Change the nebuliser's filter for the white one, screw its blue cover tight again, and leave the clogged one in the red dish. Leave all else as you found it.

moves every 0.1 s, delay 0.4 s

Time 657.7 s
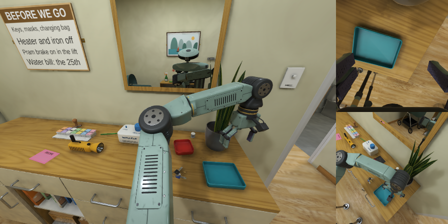C525 R577584346500600500598500521120e492547324

hold
B502503497
B507509488
B515517476
B522525465
B527531457
B530535452
B530536451
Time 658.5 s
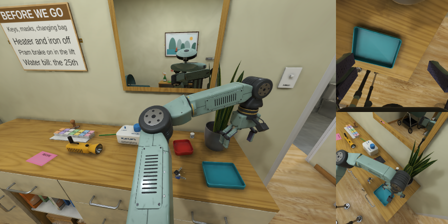C525 R577584346500600500598500521120e492547324

B529534453
B526530458
B521524465
B514516476
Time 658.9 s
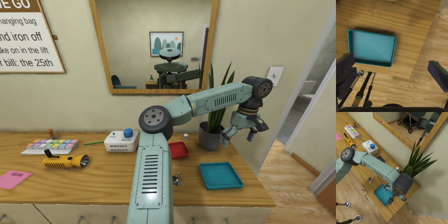C525 R577584346500600500598500521120e492547323

B507508488
hold
hold
hold
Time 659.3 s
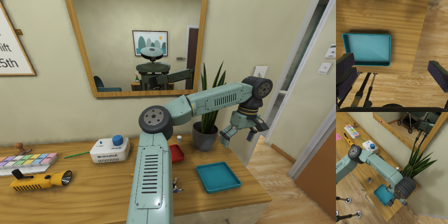C525 R577584346500600500598500521120e492547323

hold
hold
R494500501500500500460
R486500502500499500460
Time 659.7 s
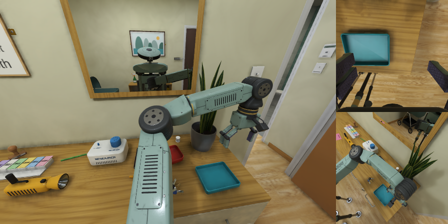C525 R577584346500600500598500521120e492547324

R473499504500499500460
R463499506500499500500
R453500508500498500500
R449499508499497500500
R447499509499497501460
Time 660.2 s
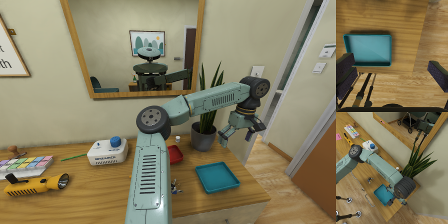C525 R574584347500600500598500521120e490547324

R448499509499498501500
R447500509500497501500
R447500508500497500500
R448499508500498500500
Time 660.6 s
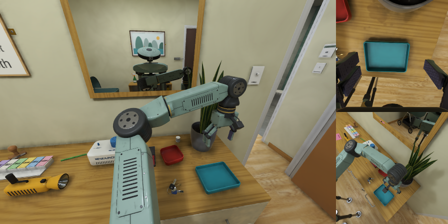C525 R555583350501600500597499524106e473548321

R447499509499498501500
R449499509499497501500
R448500509500497501500e472502478
R448500508500498501500e474492472
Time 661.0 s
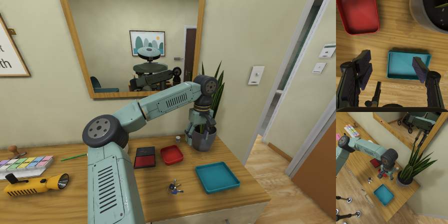C525 R532583353501600500596499528074e455551315

R447499508500497501500e476492472
R448499508e479500478
R447500509500497500500e481505481
R447500509500497500500
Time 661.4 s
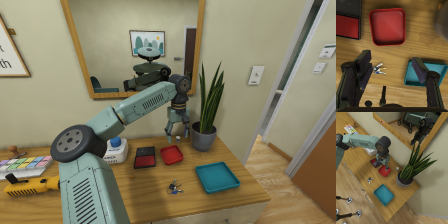C525 R509583357501600500595499532074e441554306

R448499509500497501500e487497480
R449499509500498501500e491489480
R448499508500498501500
R448499508500497501500
